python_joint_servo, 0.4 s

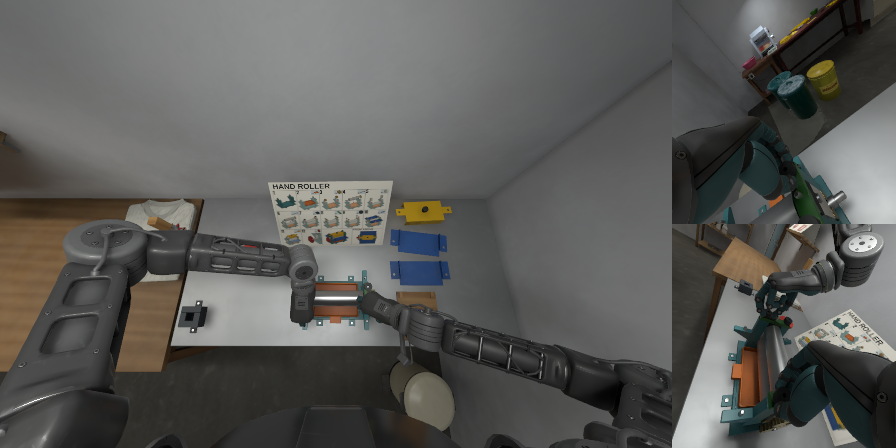R joints 9 61 -73 132 10 -40 25, 222 -103 967, 0 1 -100, 53 85 1, 16, tips 12 29 124, 23 59 125, 6 62 125, -10 42 56. L joints 68 31 -117 109 97 -70 -109, 224 104 967, 0 -1 -100, 100 -5 0, 16, tips 17 -31 124, 24 -63 125, 6 -60 125, -10 -43 56. Torso joints 584. Base. Head 0 69. Camera 216 0 1722, 36 0 -93, 0 -100 0
right.servo_j([0.152, 1.066, -1.268, 2.308, 0.168, -0.692, 0.432])
right.gripper.move(0.016)
right.move_thumb(0.012, 0.029, 0.124)
right.move_index(0.023, 0.059, 0.125)
right.move_middle(0.006, 0.062, 0.125)
right.move_ring(-0.010, 0.042, 0.056)
left.servo_j([1.189, 0.539, -2.034, 1.898, 1.688, -1.221, -1.903])
left.gripper.move(0.016)
left.move_thumb(0.017, -0.031, 0.124)
left.move_index(0.024, -0.063, 0.125)
left.move_middle(0.006, -0.060, 0.125)
left.move_ring(-0.010, -0.043, 0.056)
torso.move(0.584)
base.move(0.000, 0.000, 0.000)
head.move(0.001, 1.201)

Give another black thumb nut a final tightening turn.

right.servo_j([-0.154, 0.922, -1.093, 2.339, -0.294, -0.990, 0.950])
right.gripper.move(0.000)
right.move_thumb(0.018, 0.058, 0.113)
right.move_index(0.022, 0.046, 0.120)
right.move_middle(0.005, 0.044, 0.116)
right.move_ring(-0.010, 0.043, 0.056)
left.servo_j([1.227, 0.385, -2.099, 1.869, 1.627, -1.389, -2.136])
left.gripper.move(0.000)
left.move_thumb(0.016, -0.061, 0.112)
left.move_index(0.022, -0.047, 0.119)
left.move_middle(0.005, -0.048, 0.119)
left.move_ring(-0.010, -0.042, 0.056)
base.move(0.000, 0.000, -0.001)
